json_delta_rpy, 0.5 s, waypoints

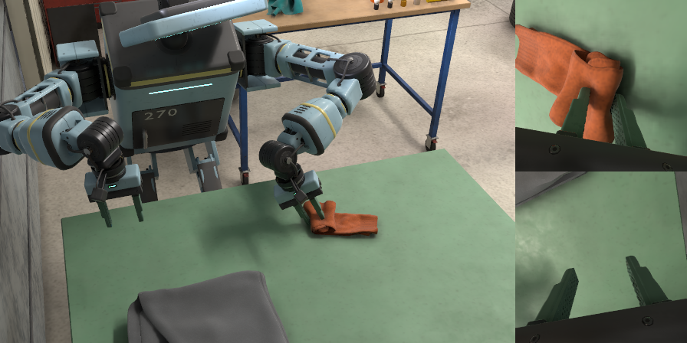R 573 -216 174, 2 11 -99, -15 -98 -11, 58. L 532 251 25, 14 43 -89, -25 -85 -45, 27. Base. Camera 1702 -267 1091, -77 24 -59, 30 95 0

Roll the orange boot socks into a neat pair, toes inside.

{"right": {"position": {"x": -0.1, "y": 0.2, "z": 0.1}, "rotation": {"roll": 0.7, "pitch": 0.2, "yaw": 0.0}}, "left": {"position": {"x": 1.5, "y": 5.4, "z": 1.3}, "rotation": {"roll": 5.3, "pitch": -1.7, "yaw": -0.1}, "grip": 0.12}, "base": {"forward": 0.3, "left": 0.1, "turn_left": 0.0}}
